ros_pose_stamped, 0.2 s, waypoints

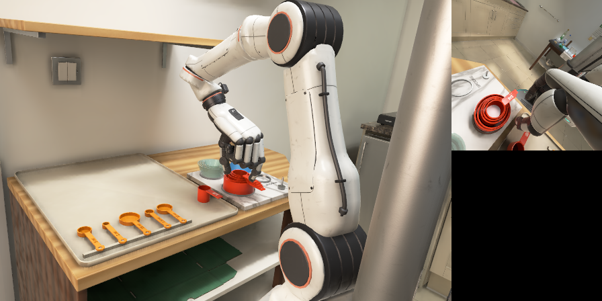R 425 -252 986, 0 -6 -100, -99 -17 1, 35, tips 22 28 176, 21 106 178, 9 62 105, -14 57 94, -31 56 84. Base. Camera -110 490 1328, 60 -75 -30, -76 -64 9
pose: {position: {x: 0.4255, y: -0.2520, z: 0.9858}, orientation: {x: 0.765, y: -0.644, z: 0.022, w: 0.022}}
gripper: {position: 0.0347}
thumb: {thumb_x: 0.0217, thumb_y: 0.0276, thumb_z: 0.1764}
index: {index_x: 0.0215, index_y: 0.1055, index_z: 0.1785}
middle: {middle_x: 0.0087, middle_y: 0.0617, middle_z: 0.1052}
ring: {ring_x: -0.0138, ring_y: 0.0571, ring_z: 0.0942}
little: {little_x: -0.0305, little_y: 0.0556, little_z: 0.0844}
base: {forward: 0.0000, left: 0.0000, turn_left: 0.000}

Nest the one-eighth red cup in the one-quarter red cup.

pose: {position: {x: 0.4292, y: -0.2410, z: 0.9841}, orientation: {x: 0.671, y: -0.741, z: -0.021, w: -0.016}}
gripper: {position: 0.0351}
index: {index_x: 0.0213, index_y: 0.1050, index_z: 0.1784}
middle: {middle_x: 0.0084, middle_y: 0.0618, middle_z: 0.1047}
little: {little_x: -0.0303, little_y: 0.0556, little_z: 0.0845}
